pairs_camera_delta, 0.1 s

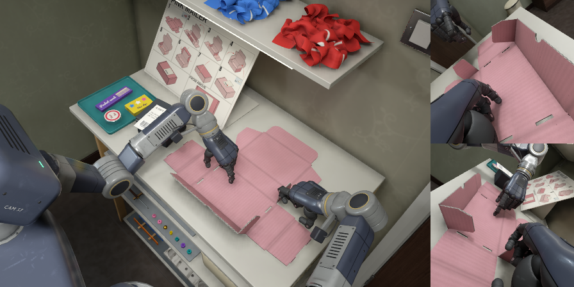R 202 179 985, -15 53 83, -62 -70 34, 30, tips 16 16 107, 16 78 108, 6 43 74, -10 40 66, -22 39 60. L 12 86 1126, -3 64 77, -76 -51 40, 49, tips 16 -4 124, 15 -92 125, 6 -43 74, -10 -40 65, -21 -40 58. Base. Camera 925, 4 -65 -76

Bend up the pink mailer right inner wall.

R: position x=+9 y=+39 z=-14 rotation rx=-0.7 ry=-2.2 rz=-2.8 grip=+1 thumb thumb_x=+0 thumb_y=+0 thumb_z=-1 index index_x=+0 index_y=+0 index_z=+0 middle middle_x=+0 middle_y=+0 middle_z=+0 ring ring_x=+0 ring_y=+0 ring_z=+0 little little_x=+0 little_y=+0 little_z=+1 | L: position x=-4 y=+12 z=+14 rotation rx=-0.7 ry=-0.3 rz=+0.3 grip=-1 thumb thumb_x=-1 thumb_y=+0 thumb_z=+0 index index_x=+0 index_y=+2 index_z=+1 middle middle_x=+0 middle_y=+0 middle_z=+0 ring ring_x=+0 ring_y=+0 ring_z=+0 little little_x=+0 little_y=+0 little_z=-1 | base forward=+0 left=+0 turn_left=+0.0
